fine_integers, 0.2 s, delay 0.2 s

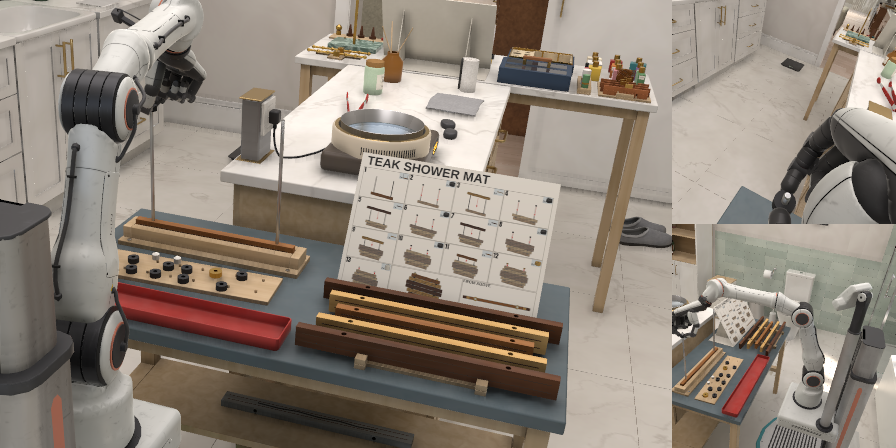R 697 214 312, -4 33 -94, 99 11 -1, 8, tips 25 45 155, 25 85 157, 9 63 94, -14 59 84, -31 57 76. Base. Camera -881 -625 856, 88 23 -41, 28 -96 7
69672,21373,31155,-19142,-21331,-3231,754,2487,4506,15484,2514,8530,15672,903,6251,9398,-1433,5945,8368,-3093,5739,7608,0,0,0

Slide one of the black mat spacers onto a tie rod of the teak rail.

69670,21289,30517,-19145,-21324,-3232,368,2544,4828,15399,2555,8224,15549,904,6259,9364,-1440,5936,8362,-3028,5750,7624,-18,6,-1
